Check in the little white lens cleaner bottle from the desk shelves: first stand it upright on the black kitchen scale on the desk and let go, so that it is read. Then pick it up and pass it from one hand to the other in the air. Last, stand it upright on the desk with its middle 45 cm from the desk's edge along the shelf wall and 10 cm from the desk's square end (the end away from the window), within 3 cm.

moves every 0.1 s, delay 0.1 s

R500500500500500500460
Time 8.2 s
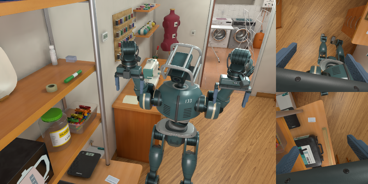C529 R493622474500600500597500475110e488603540 L605621446500600501403500525110e640603501

R500500502499502499460
R501499504496506496460e488503509
R501497507494509494500e480505514
R500497509493511492500e478507518
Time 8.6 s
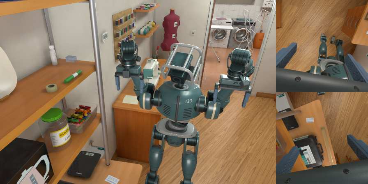C529 R493621476505600495594494468102e484604544 L605621446500600501403500525110e640603501

R501497510492512491460e474510520
R502496511491513491460e468515518
R500495511491514491460e467519516
R499495511491513490461e469520514
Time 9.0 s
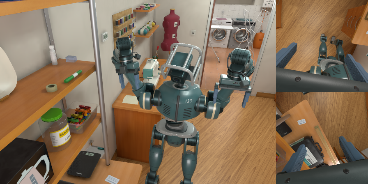C529 R493620480516597480584476452066e471610551 L605621446500600501403500525110e640603501

R500495511491513490500e472521513
R500495512491514491500e474521513
R499494512491514491500e477521512
R498494512492513490500e480521511
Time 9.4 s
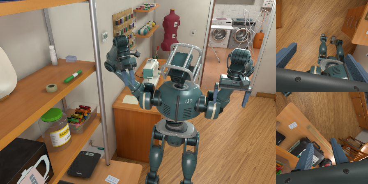C529 R493617485523590463568457441036e459619557 L605621446500600501403500525110e640602501

R497494512492513490500e482521511
R497494512492513490500e483520510
R497493513492513490500e484521509
R497493513491513490500e485521507
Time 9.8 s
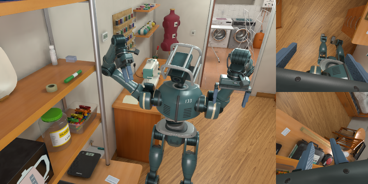C529 R492614491528580447548441435036e452628561 L605621446500600501403500525110e640603501

R496493513491514490500e487521506
R495492514492514490500e489519505
R494491515492513490500e490518503
R493491515492513490500e491517503
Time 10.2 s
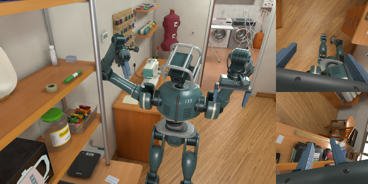C529 R490611497526568431524427437036e446637563 L605621446500600501403500525110e640603501

R492491515492513490500e492515503
R492490515492513490500e493514502
R491490516492513490500e494513502
R490490517492513490500e495512501
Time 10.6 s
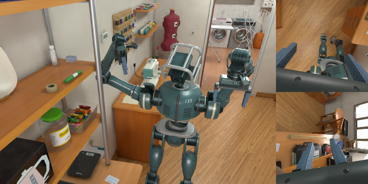C529 R486606504521555419499417444036e443643565 L605621446500600501403500525110e640603501

R489489517492512490500e496510500
R487488517491513489500e497508501
R486488517492513489500e497507500
R485488517492513489500e498505501
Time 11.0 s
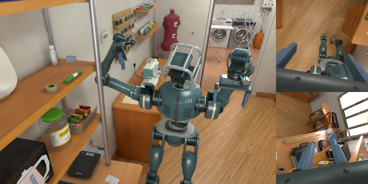C529 R480601511512541410476413457036e442647565 L605621446500600501403500525110e640603501

R483487517492513489500e499503501
R482486517492512489500e500501502
R480486517492512489500
R479486516492513489500
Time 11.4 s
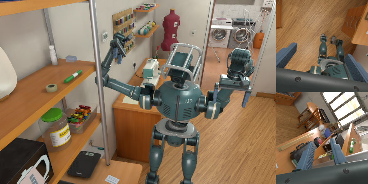C529 R472595519500529404454415474036e442648566 L605621446500600501403500525110e640603501

R478485515492513489500
R476485514492512489500
R473486512492512489500e500499499
R472486511492513488500
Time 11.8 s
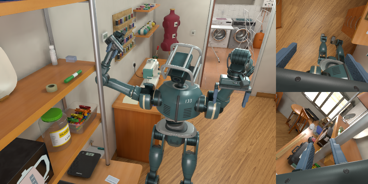C529 R461589525486518403437423495036e442648567 L605621446500600501403500525110e640602501

R471486509493513488500
R471486507493513489500
R470487505492513489500
R470488503492513489500
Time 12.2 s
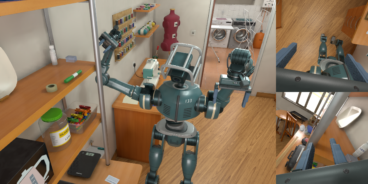C529 R448583528470512405425436516036e442647567 L605621446500600501403500525110e640602501

R469489501492513489500
R470490498493513489500
R470491496493513489500
R471492495493513489500
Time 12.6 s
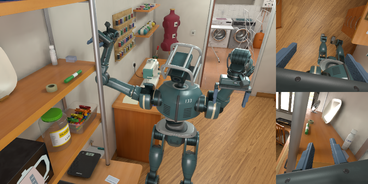C529 R435578527453509412421452538036e442646565 L605621446500600501403500525110e640602501

R471493495493513489500
R471494494493514489500
R473495492493514489500
R473495490493514489500
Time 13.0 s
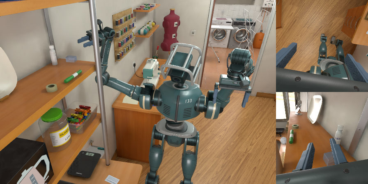C529 R422576524438510422424471558036e443644563 L605621446500600500403500525110e640602501

R474496490493514490500
R475497490493513490500
R477497490493513490500e503493495
R479498491494512491500
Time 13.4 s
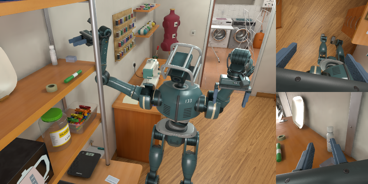C529 R411574520425514435434489574036e444641560 L605621446500600501403500525110e640602501

R483498492495510493500
R486500493496509494500
R492500495497506496500
R497500498
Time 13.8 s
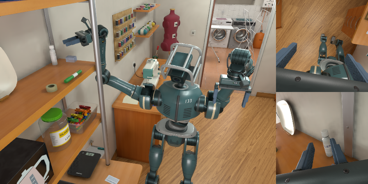C529 R405574516419517444444500583036e445639557 L605621446500600501403500525110e640602501

hold
hold
R499500500
R496500498501502498500
R492501495503504495500
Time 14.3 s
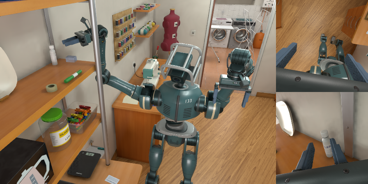C529 R404574516418517445444500583036e445638557 L605621446500600501403500525110e640602501

R489501493504506493500
R485502492504507493500
R481503491504506493500
R478505490503505494500
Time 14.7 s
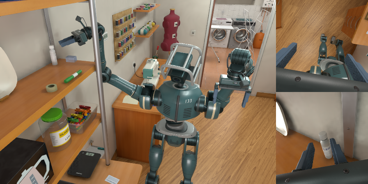C529 R399575513416529454452500588036e449632552 L605621446500600501403500525110e640602501

R480506490502504496500
R483506491
R487505494
R491503497500500500500
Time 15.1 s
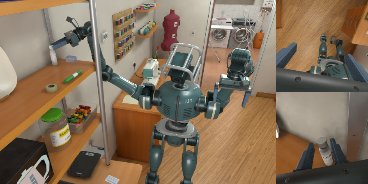C529 R391577509416534458456500590036e450630549 L605621446500600501403500525110e640602501

R496501498
hold
hold
R500500500500500500481
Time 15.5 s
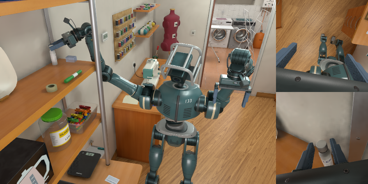C529 R389578508416534458456500590036e450630549 L605621446500600501403500525110e640602501

hold
hold
hold
hold
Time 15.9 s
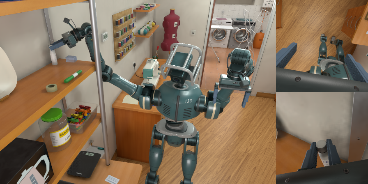C529 R389578508416534458456500590021e450630549 L605621446500600501403500525110e640602501

hold
R501494501
R502486501
R506479503
R511477506500500501500
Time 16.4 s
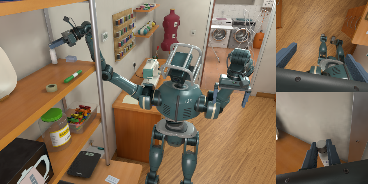C529 R389574509416535458456500590021e455624548 L605621446500600501403500525110e640602501

R517479514499500503500
R521483524498500504500
R521489536496500507500
R519495544495499510500
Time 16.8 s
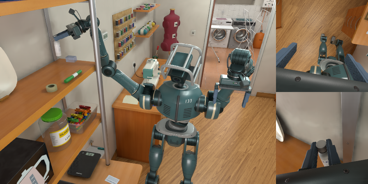C529 R397565517414529458455500590021e455624553 L605621446500600501403500525110e640602501

R515502548494497512500
R512509549493496513500
R510522543494493511500
R509533534495490508500e480546518
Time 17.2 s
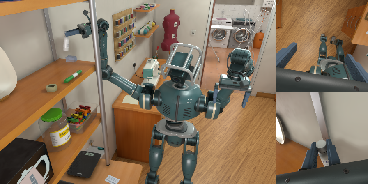C529 R404567537413509451451500587021e445640564 L605621446500600501403500525110e640602501

R509543523497488504500e483549514
R510550514499487502500e487551517
R510554506501487499500
R510555501503487497500
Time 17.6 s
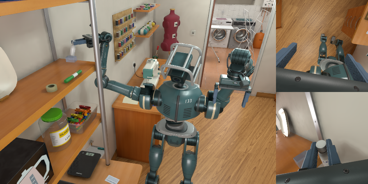C529 R408587546423501437437500577021e439662572 L605621446500600501403500525110e640602501

R510555498504486496500
R510556496505486496500
R510557495506486495500
R510556494507487494500
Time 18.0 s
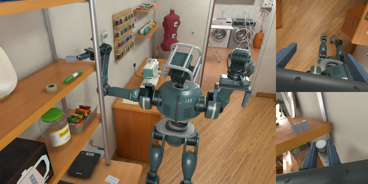C529 R412611546437510423423500564021e442682584 L605621446500600501403500525110e640602501

R510557493508487494500e521538529
R510557494509487494500e524535528
R510557496510487494500e522531520
R509557495512487494500e523526520
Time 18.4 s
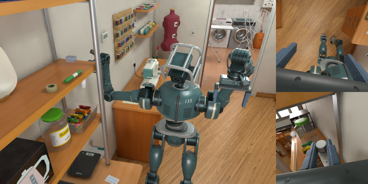C529 R417635543453524415412500548021e451698594 L605621446500600501403500525110e640602501

R509558495513488494500e525521522
R509557496514489494500e526515523
R508557497515489494500e525511521
R506557498515489495500e521509515
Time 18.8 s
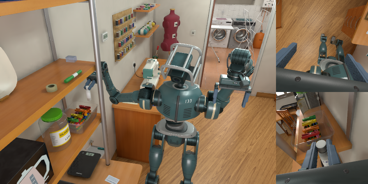C529 R421661541472545415405500531021e462706604 L605621446500600501403500525110e640603501

R504557497514489496500e517510509
R502556496514490497500e513510506
R499555494512491498500e512509504
R497554492509491499500e512510503
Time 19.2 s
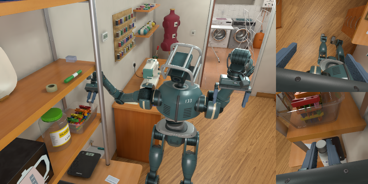C529 R422686540488563423401500516021e469711607 L605621446500600501403500525110e640603501

R494553490506493499500e512513500
R493550488502496499500e512515498
R495534489499499500500e511514498
R498520492498502501500
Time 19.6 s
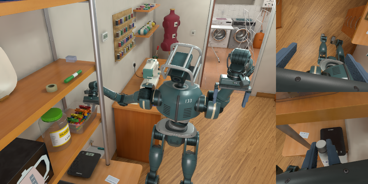C529 R420708535496568427400501507021e474717607 L605621446500600501403500525110e640602501

R499513494497503501500
R499512495497502500500
R499513495497502500500
R499513494497502501500e510491514
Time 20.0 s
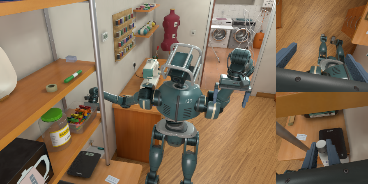C529 R420714532493565424400500510021e478720607 L605621446500600501403500525110e640603501

R499513493497502501500e511461536
R500515491495504501500e512438545
R501518489493506501500e510442534
R500520489492508501500e507460519
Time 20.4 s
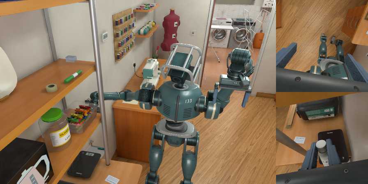C529 R419721529488560421401499515021e482700622 L605621446500600501403500525110e640603501

R499523486490510502500e505480509
R497527481489513503500e501495502
R495527480490513503500e495501497
R494522481493510502500e488501494
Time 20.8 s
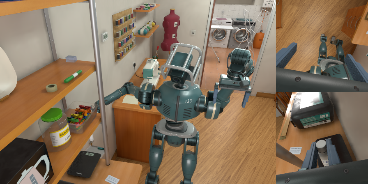C529 R419732522473547416405500531021e482695623 L605621446500600501403500525110e640603501

R493520482495509502500e480494492
R492518481495509502500e461467487
R491517479495507502500e443447474
R489519479497507502500
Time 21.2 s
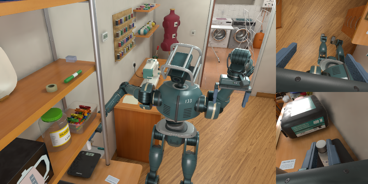C529 R416741513460539417410500544021e466683616 L605621446500600500403500525110e640602501

R488520479497508501500
R484520480498508501500
R483518478499507501500e467498459
R485515480500506501500e469491457
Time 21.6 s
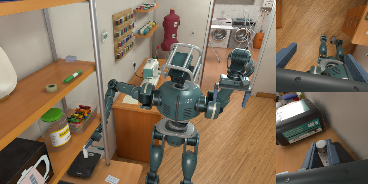C529 R410750504451535420415500553021e450680599 L605621446500600500403500525110e640603501

R489512484500504501500e478493465
R494506491e489496481
hold
hold
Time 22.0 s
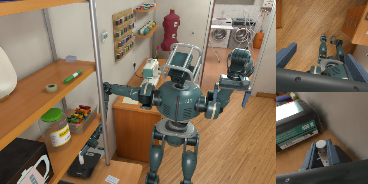C529 R406754498446534423418500557021e444678589 L605621446500600501403500525110e640602501

hold
R500507500500500499500
R500515500e490497480
R500516499e489497475
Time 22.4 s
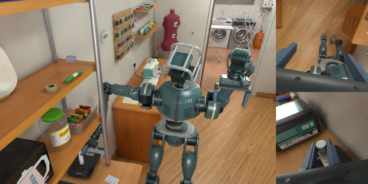C529 R406756499447535423418500557021e442678585 L605621446500600500403500525110e640603501

R500514500
R500509500
R500507500
R500503500
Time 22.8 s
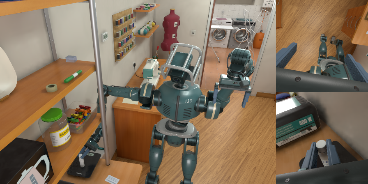C529 R406761499447535423418500557021e440678579 L605621446500600500403500525110e640603501

hold
hold
hold
R500500500500500500540 L497506502497501500470e508501503
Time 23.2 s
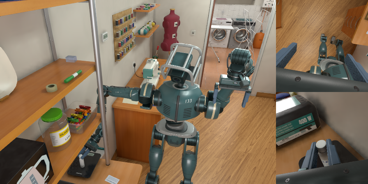C529 R406762499447535423418500557021e440678579 L605621446500600501403500525110e640603501

R500500500500500500540 L494512505494502499500e516502506
R500500500500500500540 L492516507492503499500e521503507
R500500500500500500533 L489519508491504500500e525506503
L486523509489506500500e526509499
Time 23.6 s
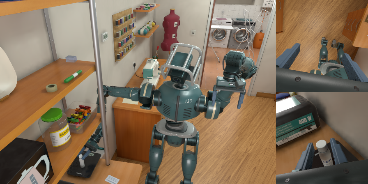C529 R406762499447535423418500557047e440678579 L602627448502600491404504528087e648604503

L483527510488508501500e525511498
L480529511489508501500e521511494
L478530510490509502500e517512488
L477531508491510502500e514514483
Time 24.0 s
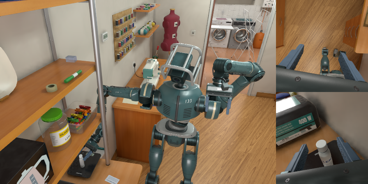C529 R406762499447535423418500557066e440678579 L593641453498596472409510539080e658609501

R500501500 L476532508492511503500e510515480
R499503500499501501500 L475531508493511503500e506515477
R499507499497501501500 L474531508495511503500e502515475
R499510498497500502500 L473531507496512504500e498516473
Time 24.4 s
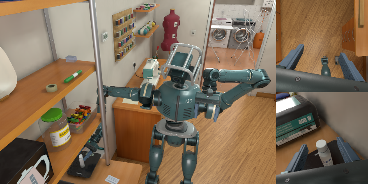C529 R406763499446533423418500557066e439678575 L583653456491592463415512551080e660615491

R499511498497500502500 L473530506496512504500e496517473
R499512498496500503500e497510476 L473530506497513504500
R499513499496500503500e498513478 L472530507498513505500
R499512499497500502500e499513481 L473527506499512505500
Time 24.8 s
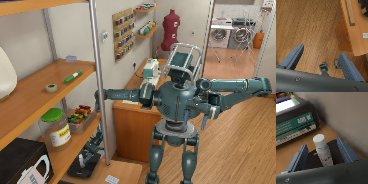C529 R405768498445527421418500557066e437683565 L571667458478589461425511566080e657621482

R499510498497500502500e500512484 L477524505499511504500
R499509498497500502500e501512488 L481520504499509503500
R500507499498500502500 L485515503500507502500
R500504500 L492508502500504502500
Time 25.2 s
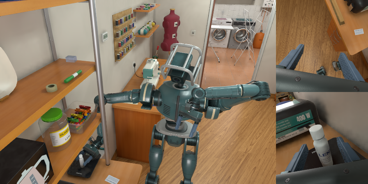C529 R405772497445522420418501557066e438687559 L561676460468587463435508576080e653622477

hold
hold
hold
R500500500499500500460
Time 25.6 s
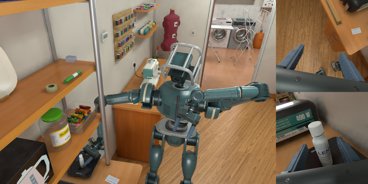C529 R405772497445521419418500557066e438688558 L560678460466587464437507577080e654623477

R500500500499500500460
R500500500500500500460
R500500500500500500467
hold
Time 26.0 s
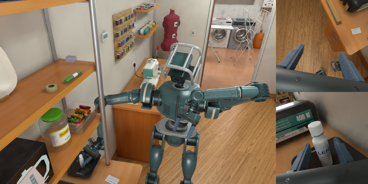C529 R405773497445520419418501557043e438688558 L560678460466587464437507577080e654623477

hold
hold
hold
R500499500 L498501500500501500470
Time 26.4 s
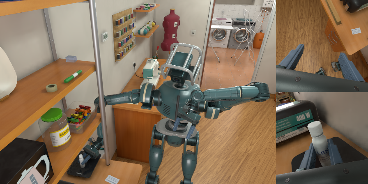C529 R405772497445520419418501557026e438688558 L560678460466587464437507577080e654623477

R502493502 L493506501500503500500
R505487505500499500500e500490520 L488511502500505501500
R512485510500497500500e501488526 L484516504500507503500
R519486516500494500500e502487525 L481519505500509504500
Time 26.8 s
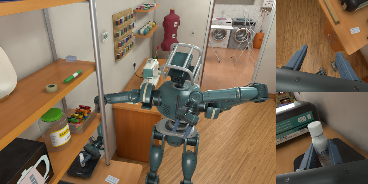C529 R407769499445521419417501556027e438685565 L556681461463586466441506581056e650624474

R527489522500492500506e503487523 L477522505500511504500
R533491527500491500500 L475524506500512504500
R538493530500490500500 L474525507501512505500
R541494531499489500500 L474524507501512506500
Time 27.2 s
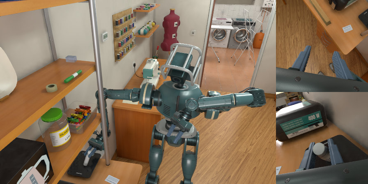C529 R419764509455521413411501546027e439679575 L546691463453584473455503589050e644629467

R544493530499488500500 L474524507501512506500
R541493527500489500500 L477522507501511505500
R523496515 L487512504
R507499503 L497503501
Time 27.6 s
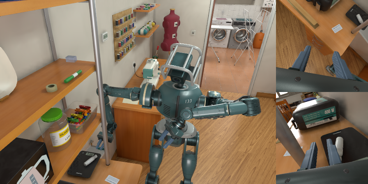C529 R436761522469521407405501532023e440676578 L536701466443581483471499596050e637636461

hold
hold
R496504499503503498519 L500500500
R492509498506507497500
